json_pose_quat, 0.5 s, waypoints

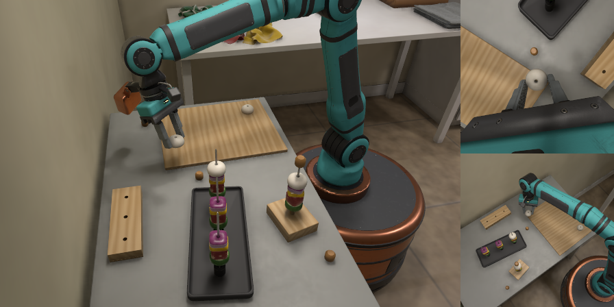R 618 406 105, -28 13 -95, 45 89 -1, 42. Camera 397 1142 660, 8 -78 -63, -100 -9 0
{"arm": {"position": [0.618, 0.406, 0.105], "rotation": [0.151, -0.227, -0.962, -0.032], "gripper": 0.042}}

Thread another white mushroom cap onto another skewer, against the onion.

{"arm": {"position": [0.566, 0.512, 0.170], "rotation": [0.157, -0.111, -0.981, -0.016], "gripper": 0.036}}
